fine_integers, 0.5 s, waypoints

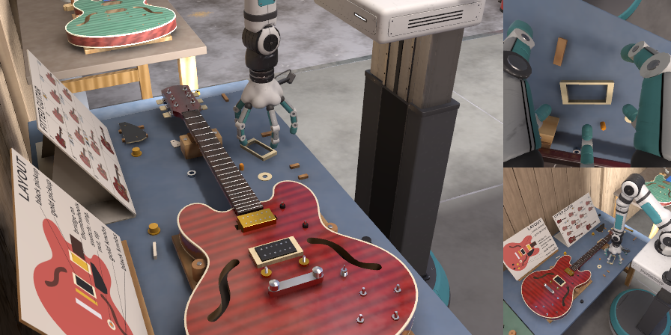R 378 49 52, 0 0 -100, 57 82 0, 137, tips 0 -102 141, 73 -23 146, 37 51 146, -37 51 147, -61 -20 147. Base. Camera 855 1221 802, -29 -77 -56, -93 37 -3
37776,4940,5187,9419,29966,-10,13653,0,-10201,14080,7257,-2332,14629,3729,5140,14648,-3717,5123,14682,-6067,-1995,14654,0,0,0

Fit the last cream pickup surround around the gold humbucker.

37785,4911,1349,9415,29959,-38,13609,0,-10193,14087,7224,-2309,14635,3698,5114,14648,-3690,5104,14674,-6093,-2003,14676,0,-5,0
